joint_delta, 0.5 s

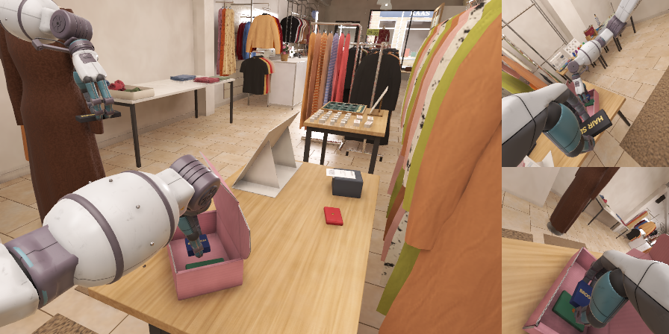R joints 56 32 -52 79 78 -63 -63, 742 -105 99, 19 -1 -98, 5 100 0, 51, tips 22 22 153, 30 94 155, 6 93 154. L joints 120 71 -115 120 107 -44 -31, 556 239 367, 9 0 -100, -34 94 -3, 35, tips 21 -30 154, 30 -85 155, 6 -85 154. Torso joints 554. Base. Camera 585 -757 581, 39 84 -38, 91 -41 4

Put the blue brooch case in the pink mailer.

R494461500400523499435485t500511498i500495499m500494498 L500500500500501500500485t501488498i500509498m500504499 B500500500
